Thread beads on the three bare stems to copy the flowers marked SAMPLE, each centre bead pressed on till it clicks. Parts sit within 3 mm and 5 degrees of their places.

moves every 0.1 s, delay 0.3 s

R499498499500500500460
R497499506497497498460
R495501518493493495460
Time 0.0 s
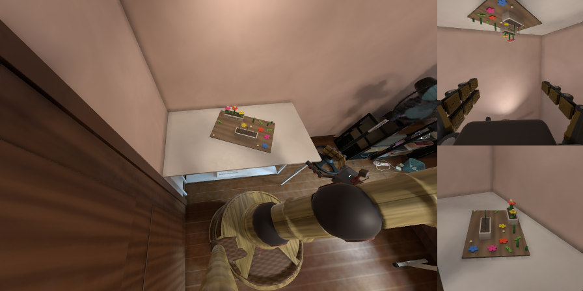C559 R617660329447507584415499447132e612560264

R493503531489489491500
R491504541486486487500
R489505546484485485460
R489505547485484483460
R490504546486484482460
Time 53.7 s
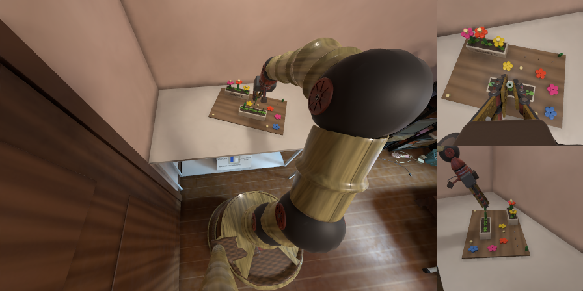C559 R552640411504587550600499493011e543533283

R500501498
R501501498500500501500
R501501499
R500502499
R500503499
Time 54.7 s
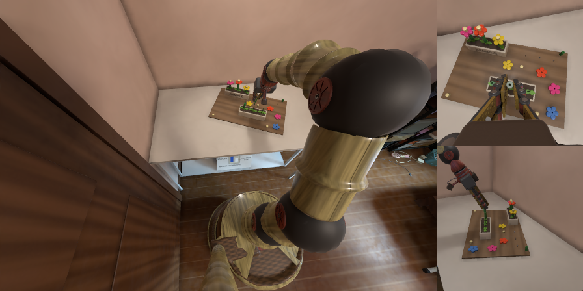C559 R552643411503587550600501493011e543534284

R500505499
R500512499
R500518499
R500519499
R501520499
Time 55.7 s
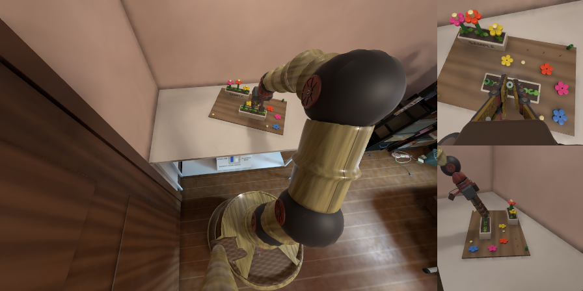C559 R553656411503587550600501493011e544537291

hold
hold
hold
R500499499
hold
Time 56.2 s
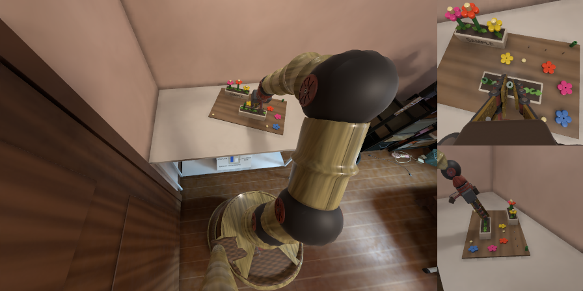C559 R552658411503587550600501493011e544538292

hold
hold
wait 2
R501486499
R500473499
R500460499
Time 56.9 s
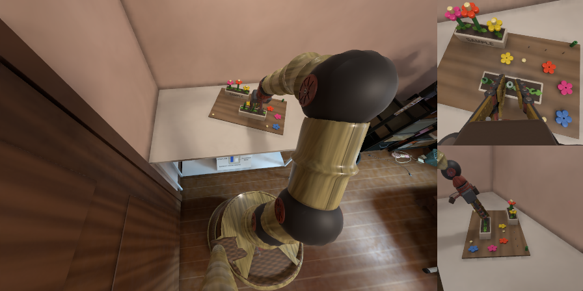C559 R552658411503587549600501493022e544538292

R502456500500500500504
R514460507500501500500
R527469515500503500500
R538484521500504500500
R544494524500505500500
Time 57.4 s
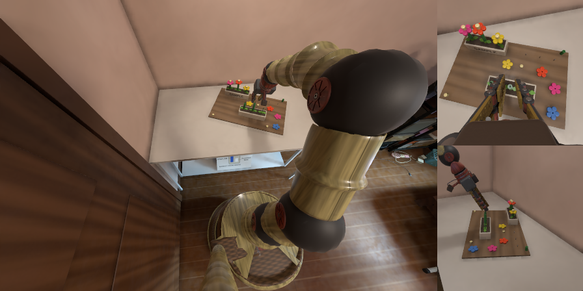C559 R555640412503587550600501493022e544534285

R545502524500505500500
R545504524501506500500
R544508523501506499500
R543511522501506499500
R541516522501507499500
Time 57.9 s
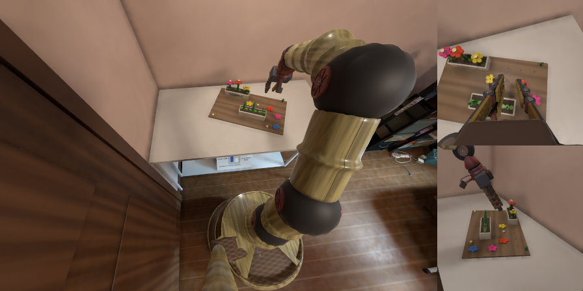C559 R577637424507587549599501484026e551538296

R540519521501507499500
R538524520501506499500
R534528518501505499500
R527533514501504499500
R519534510501504499500
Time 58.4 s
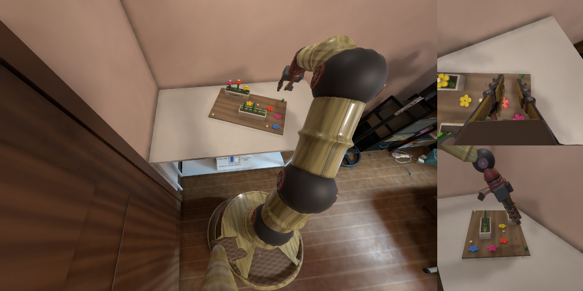C559 R600647436512587548596501473026e560548311

R510529504
R503521501501502499500
R499510499
hold
hold
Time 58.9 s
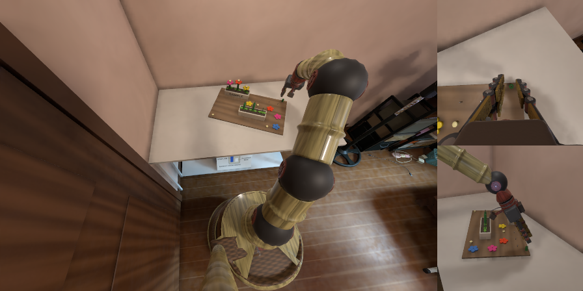C559 R609664441516587547594501467026e565557320

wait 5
R499498499
hold
hold
R501507499500500500495
R502515499
R501517499
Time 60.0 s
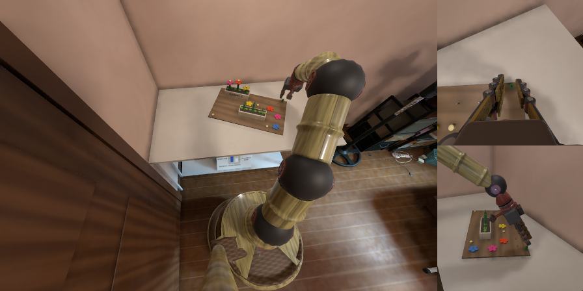C559 R609665441516587547594500467026e565557321

R500511499
R499505498500499499500
hold
R499498499500500500500
R499498499500500500479
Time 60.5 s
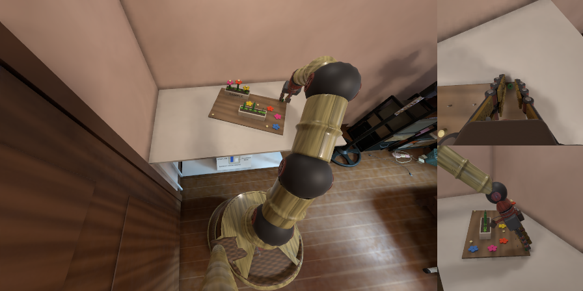C559 R610672441516587547594500467021e566560323

hold
hold
hold
hold
hold
hold
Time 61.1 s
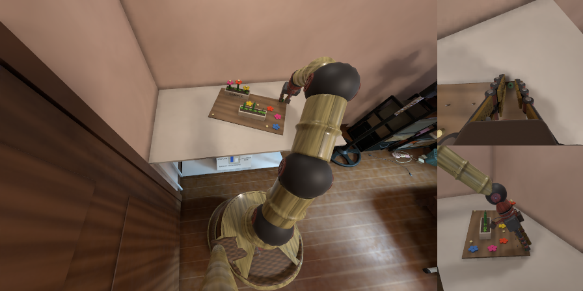C559 R609673441516587547595500468020e566560323

hold
hold
hold
hold
hold
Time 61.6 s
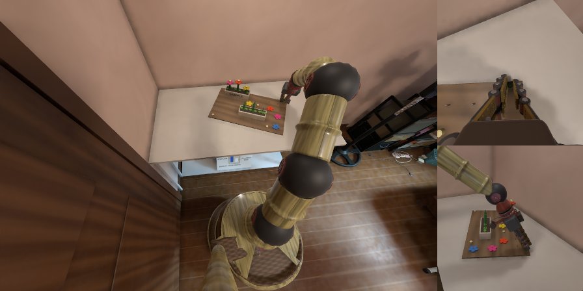C559 R609673441516587547595500468012e566560323

R499485499
R498472498
R492459493500499500500
R485456487500497500500
R477458480500496500500
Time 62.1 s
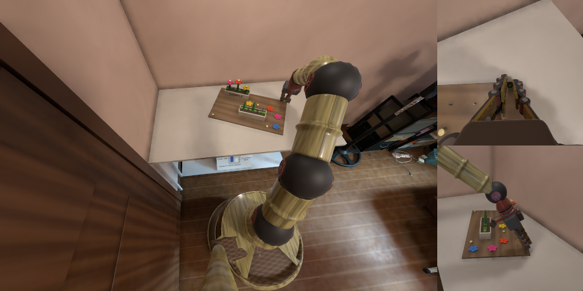C559 R609667441516587547595500468012e565558321

R470464474500496500500
R465470471499496500500
R462475469499495501500
R460481468499495501500
R459486466499495501500
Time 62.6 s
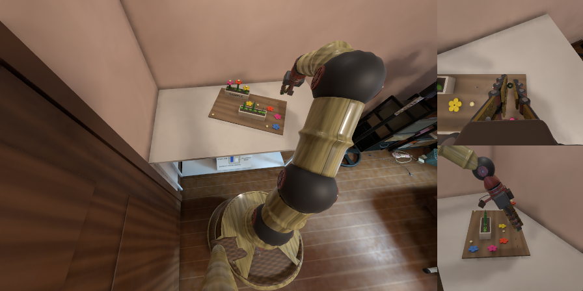C559 R596647431514586549596499474012e557544306

R459491465499495500500
R459496465499496500500
R461505468499496501500
R467514473499497501500
R481520484
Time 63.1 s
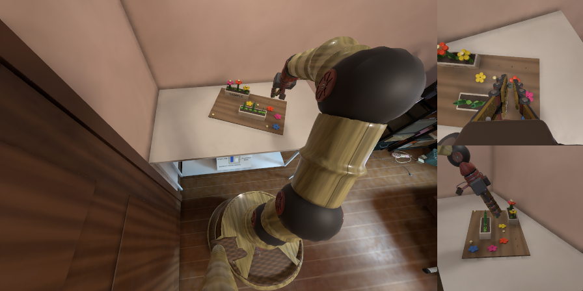C559 R575641413510586550598499482012e548535287

R493520494
R499513498500499501500
hold
hold
hold
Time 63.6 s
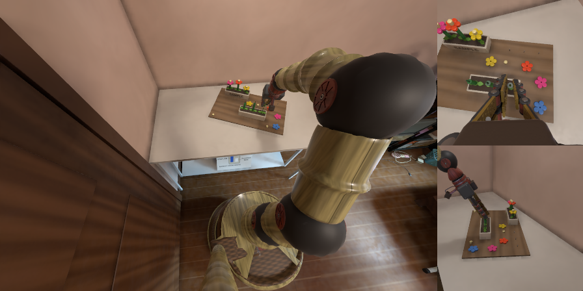C559 R565650406507587549599500485012e546535284

hold
R501500500
R501501500
R501502500
R500502499499500499500
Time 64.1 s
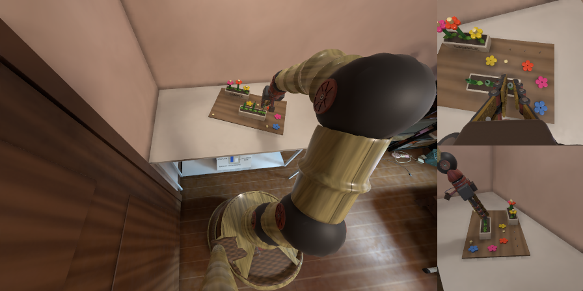C559 R566650406507587549599500485012e546535284

R500502499
R500502499500500500500
R500503499
R500502499
R500501499
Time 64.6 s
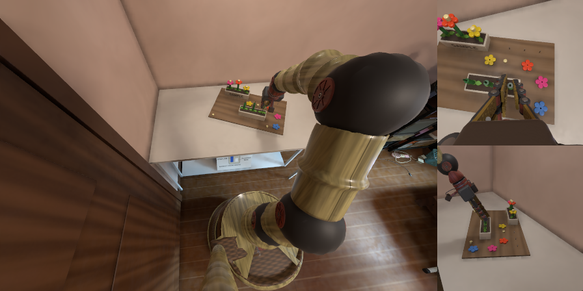C559 R566652407508587549599500485012e546536286

hold
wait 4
R501498499
hold
hold
hold
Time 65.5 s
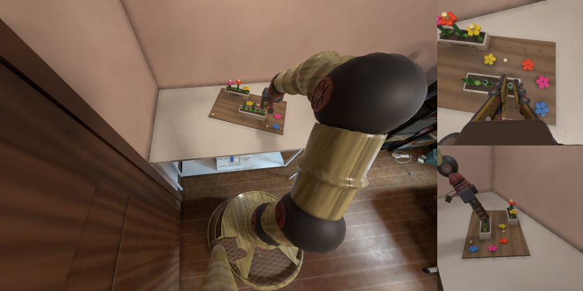C559 R566653407508587549599500485012e546536286

R500507499
R500515499
R500517499
R500511499501500500510
R500505498
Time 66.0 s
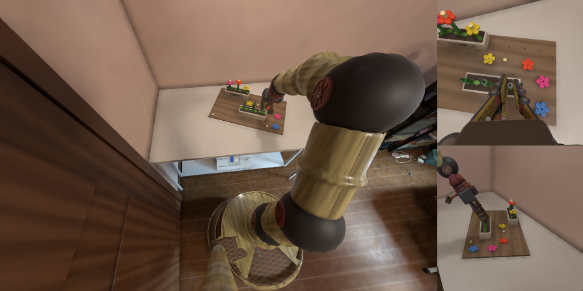C559 R566656407508587548599500485012e547537288

hold
hold
hold
hold
hold
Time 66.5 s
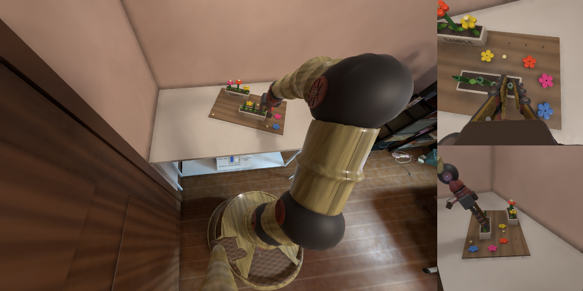C559 R566660406508587549599500485019e547538289

hold
R500486499
R502473500499500500535
R509465500497497500500
R518468500494494501500
R531485501488488501500
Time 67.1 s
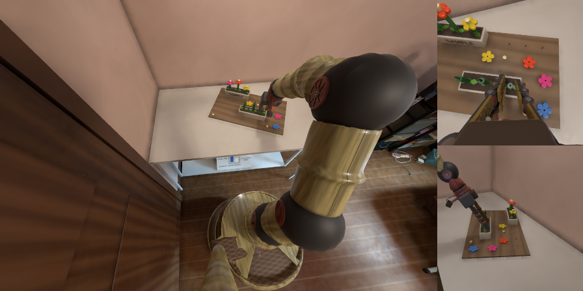C559 R566655406508587549599500485022e546536287

R541504502482483500500
R543518502480481499500
R538523501480481498500
R531529499481481496500
R524533499484483495500
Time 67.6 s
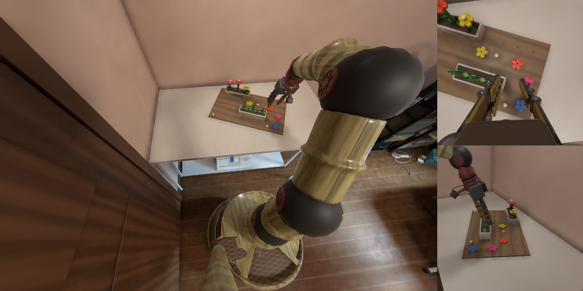C559 R583650407498596527600500509050e555540298

R514531499489489496500
R506524498494494497500
R501512498498497498500
Re501502509
hold
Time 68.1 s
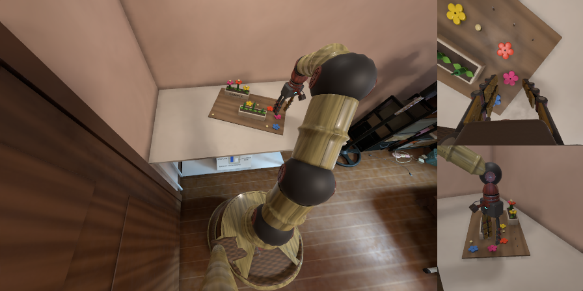C559 R594666406499600501594500534057e562552316

hold
R500508498500500500495
R501516498
R500518498
R500512499
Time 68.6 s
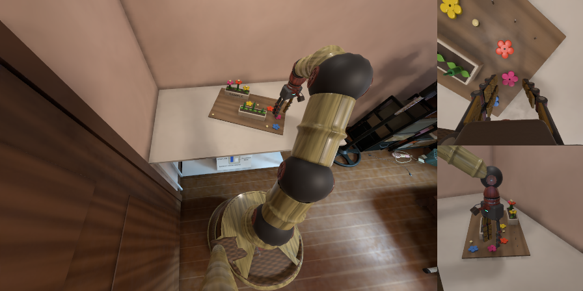C559 R594668407500600501594500535057e563552318

R499505499
hold
hold
R499498499500500500460
R500498499500500500460
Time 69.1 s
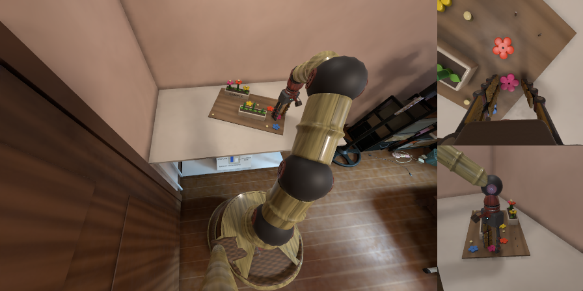C559 R594675406500600500594500535052e564555319

R500498499500500500460
R499498499500500500460
R499498499500500500490
R499498499500500500490
R500498499500500500490
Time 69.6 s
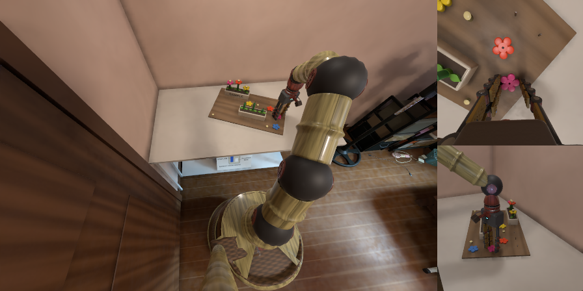C559 R594675406500600500594500535042e564555319

hold
hold
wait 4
R499486499
R497473499500499500500
R491461500500495500500
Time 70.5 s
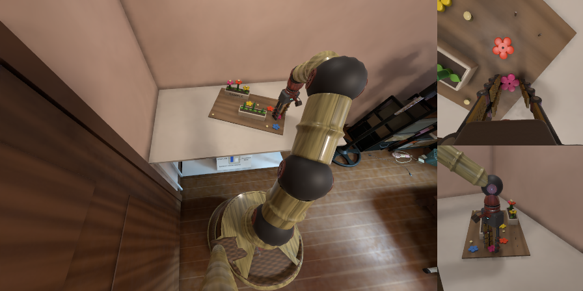C559 R594675406500600500594500535042e564555320

R483457502500492500500
R473459504500490499500
R465463505500488500500
R458469506500486500500
R455474507500485500500
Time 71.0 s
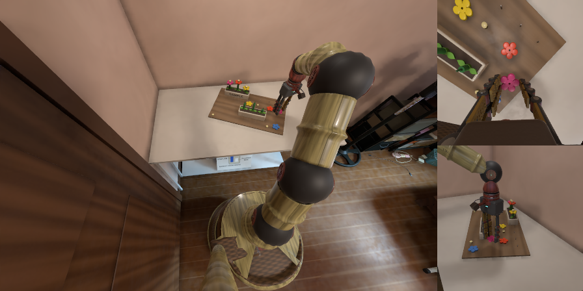C559 R589658407500600501591500543042e559548314

R453479507500485500500
R451483507500485501500
R450488506499486501500
R450493507500487501500
R453500507500489501500
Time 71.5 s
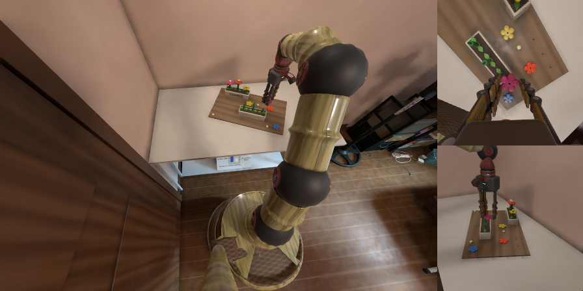C559 R563644412501600501574499567042e549545312

R459506506500491501500
R472512503500494501500
R486514501501497501500
R496510499
hold
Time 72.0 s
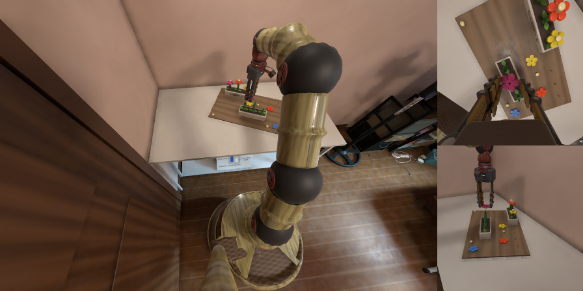C559 R542644416501600500560500580042e541546315

R501499499500500500500
R501498499
hold
R500500499
R500502498500499500500
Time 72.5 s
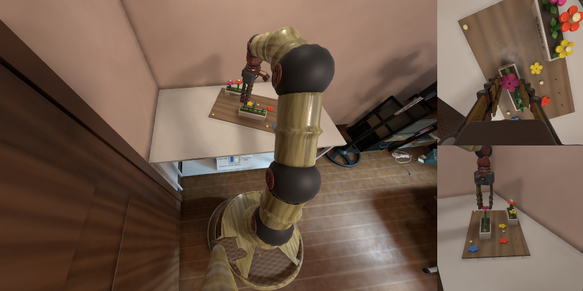C559 R539648416500600501559499581042e540547316

R501504498
R501504499
R500503499
R500503499
R500503499
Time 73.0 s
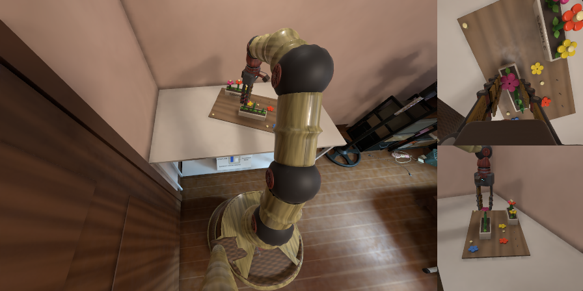C559 R540650416500600500558500581042e540547316

R500503499
R500503499
R501502499
R501501499
hold
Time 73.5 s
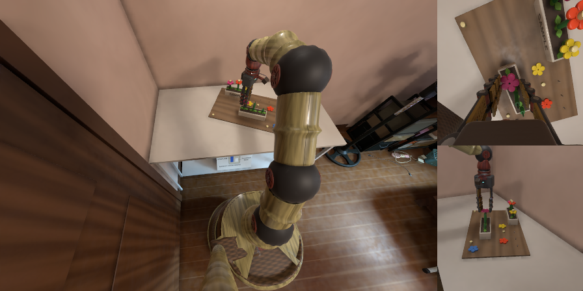C559 R539653416500600500558500581042e540548317

hold
R500498499500500500511
hold
hold
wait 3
R500497500500500500505
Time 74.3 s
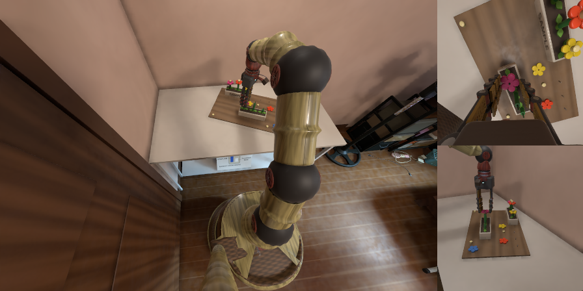C559 R539653416500600500558500581043e540548317

R501487501
R504478505500499500500
R512482519500495500500
R520495534500490500500
R524511542500488500500
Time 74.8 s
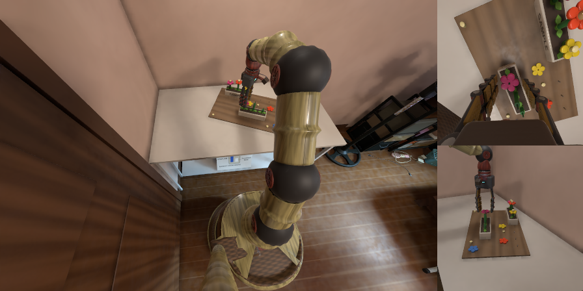C559 R540650416500600500558500581057e540548316

R523522539500488500500
R516532525500490500500
R509537512501494500500
R503533503
R501525499
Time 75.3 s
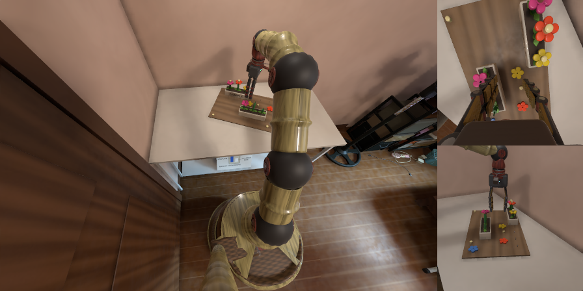C559 R550654434500600499542501591057e545562333

R500513498
hold
hold
hold
R500507499500499500495
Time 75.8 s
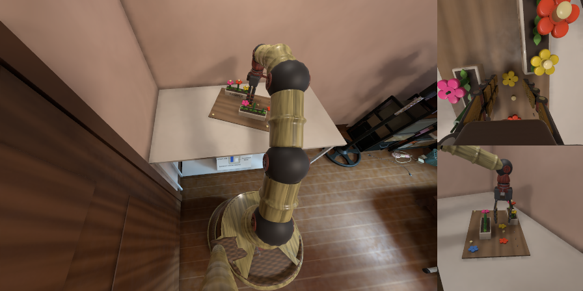C559 R552668436500600500539500592057e545566336

R501515499
R501517499
R501511499
R500505498
hold
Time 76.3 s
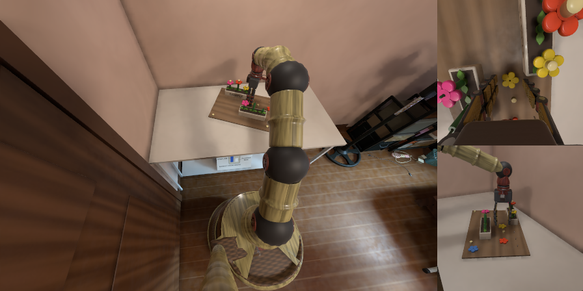C559 R552672436500600500538500592057e546568337

hold
R500499499500500500460
R500499499500500500460
R500498499501500500460
R500498499501500500460
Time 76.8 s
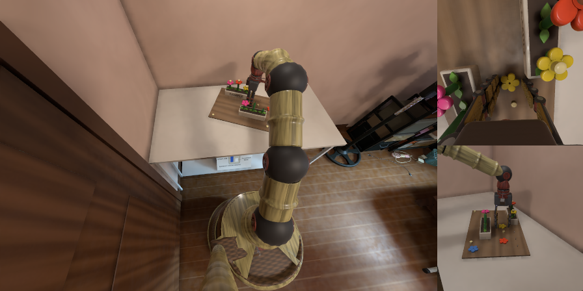C559 R552674436500600500538500592051e546568338

R500498499500500500490
R500498499500500500490
R500498499500500500490
hold
hold
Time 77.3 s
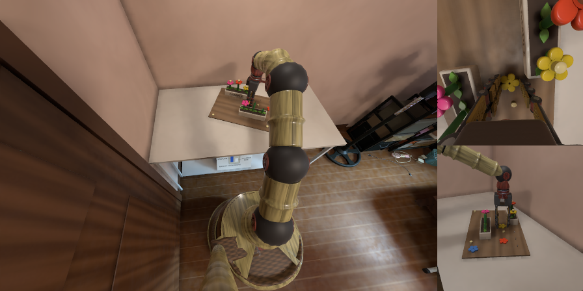C559 R552675436500600500538500592042e546568337

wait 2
R500487499
R500474499
R500461499
R501455497500501500500
R505454489500504500500
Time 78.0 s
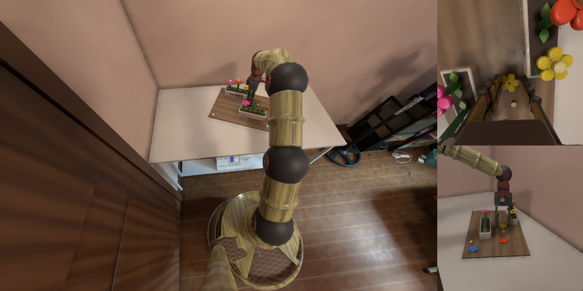C559 R552671436500600500538500592042e546566336

R510459478499507500500
R516465468500508500500
R519473462500509500500
R520481458499509501500
R521490458498509500500
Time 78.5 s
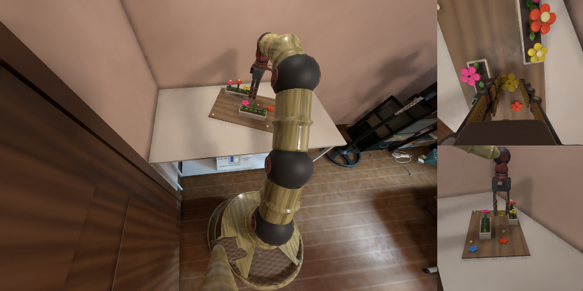C559 R555650430500600501545499589042e547554324

R518503464499507500500
R514515471499504500500
R507520484499502500500
R503518495
R500510499
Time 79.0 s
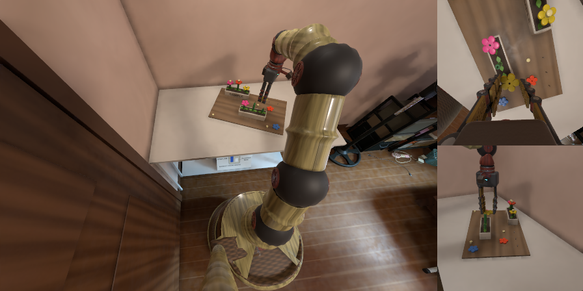C559 R565645410499600501558499582042e550544310

R499502499
hold
hold
R500499499
R500501499
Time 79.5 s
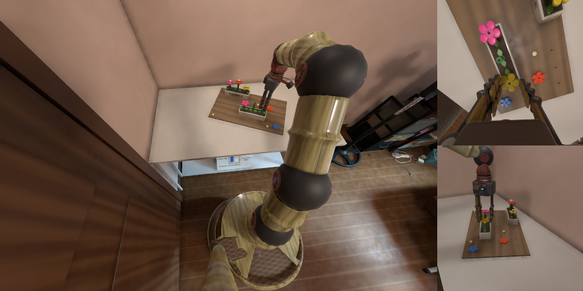C559 R566652407499600500559500581042e550545310

R500503498500500499500
R500503498
R499503498
R499503499
R500503499
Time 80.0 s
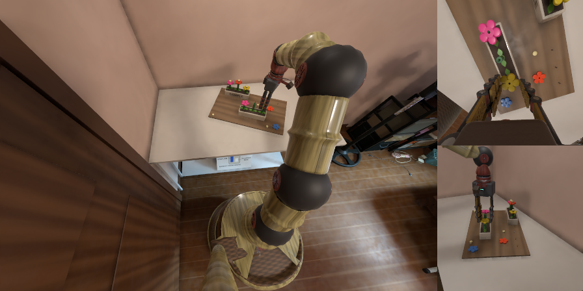C559 R566653407500600500559500581042e550545311

R500503499
R500504499
R500503499
R500503499
hold
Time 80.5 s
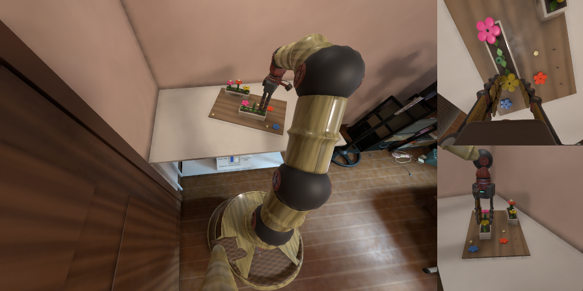C559 R566656407500600500559500581042e550546311

hold
R499498499
hold
hold
hold
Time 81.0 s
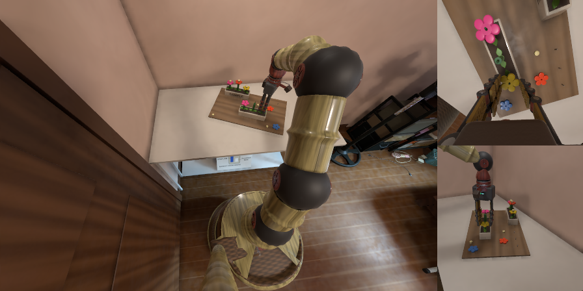C559 R566658407500600500559500581042e550546312

R500498499500500500511
hold
hold
hold
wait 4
R500492499500499500504
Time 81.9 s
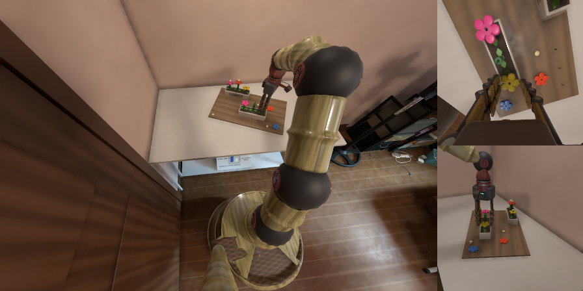C559 R566657407500600500559500581053e550546312

R501481500
R509479508500496500500
R521487520500491500500
R529500530500487500500
R533511533500484500500
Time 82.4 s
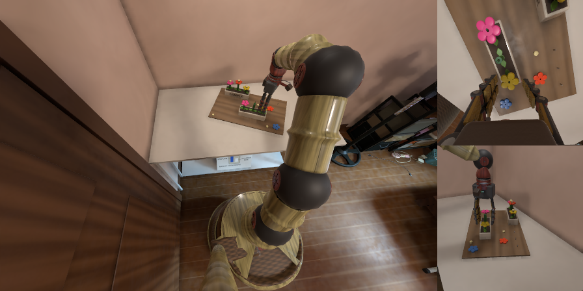C559 R567653408500600500557500582057e551545311

R530521529500483500500
R523527522501485500500
R513528513501490500500
R505524504501495499500
R500516499
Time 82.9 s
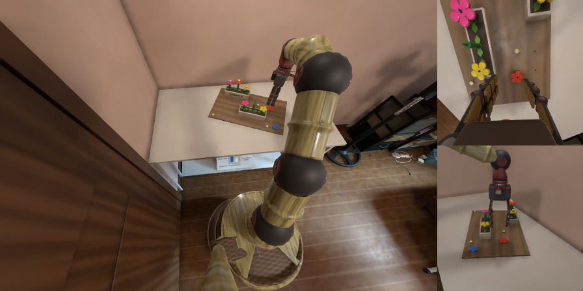C559 R582658422500600499534501594057e559558326

R499506499
hold
R500499499501500500500
hold
hold
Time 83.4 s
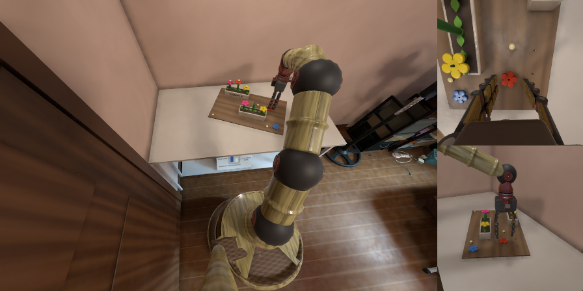C559 R585667425500600500527500596057e560562329

R500506497500501500495
R501515496
R501517496
R500513498
hold
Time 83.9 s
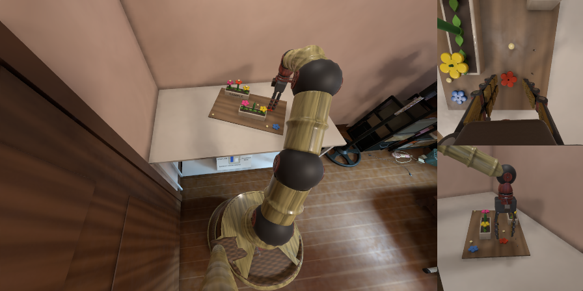C559 R585670425500600500528500596057e561562330

R499500499
hold
R499498499500500500460
R499498499500500500460
R499498499501500500460
